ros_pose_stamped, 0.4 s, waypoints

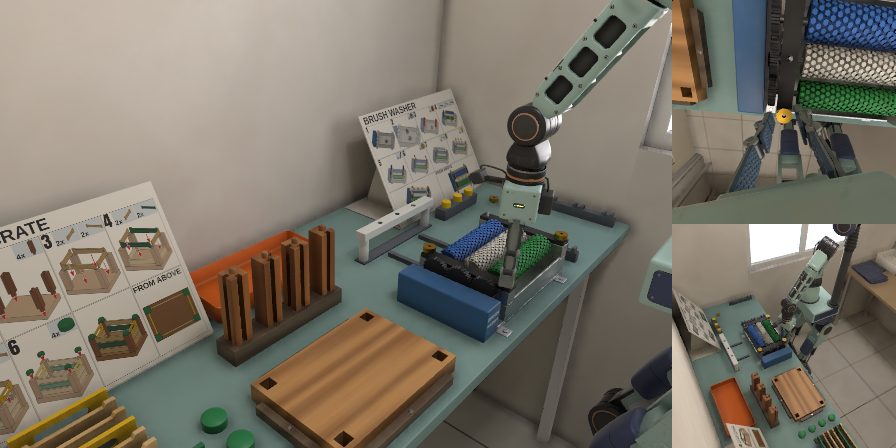R 313 178 114, 1 -1 -100, 35 -94 1, 36. Base. Camera -48 1045 654, 60 -66 -45, -74 -68 0
pose: {position: {x: 0.3135, y: 0.1776, z: 0.1140}, orientation: {x: 0.984, y: 0.177, z: 0.003, w: 0.003}}
gripper: {position: 0.0361}
base: {forward: 0.0000, left: 0.0000, turn_left: 0.000}

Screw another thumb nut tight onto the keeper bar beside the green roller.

pose: {position: {x: 0.3135, y: 0.1776, z: 0.1155}, orientation: {x: 0.914, y: 0.405, z: 0.002, w: 0.003}}
